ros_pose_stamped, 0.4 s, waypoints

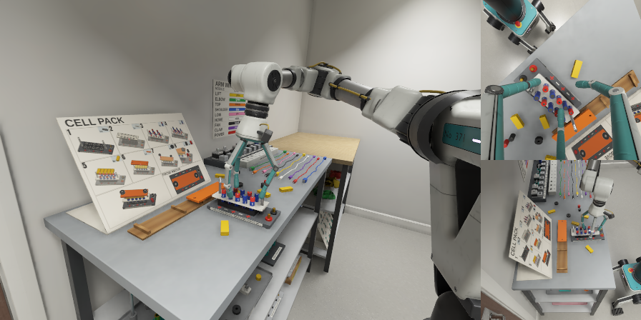R 466 -118 87, 12 5 -99, 98 19 12, 80, tips 0 -54 199, 36 21 200, -37 21 200. Base. Camera 278 393 325, 35 -90 -27, -93 -37 5
pose: {position: {x: 0.4663, y: -0.1183, z: 0.0869}, orientation: {x: 0.636, y: 0.769, z: 0.056, w: 0.028}}
gripper: {position: 0.0796}
thumb: {thumb_x: 0.0000, thumb_y: -0.0543, thumb_z: 0.1988}
index: {index_x: 0.0363, index_y: 0.0212, index_z: 0.1998}
middle: {middle_x: -0.0365, middle_y: 0.0211, middle_z: 0.1996}
base: {forward: 0.0000, left: 0.0000, turn_left: 0.000}

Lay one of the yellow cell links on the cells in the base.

pose: {position: {x: 0.4830, y: -0.0722, z: 0.0704}, orientation: {x: 0.792, y: 0.590, z: 0.155, w: 0.016}}
gripper: {position: 0.0727}
thumb: {thumb_x: 0.0000, thumb_y: -0.0432, thumb_z: 0.1996}
index: {index_x: 0.0369, index_y: 0.0216, index_z: 0.1998}
middle: {middle_x: -0.0372, middle_y: 0.0217, middle_z: 0.1997}
base: {forward: -0.0002, left: 0.0001, turn_left: 0.000}
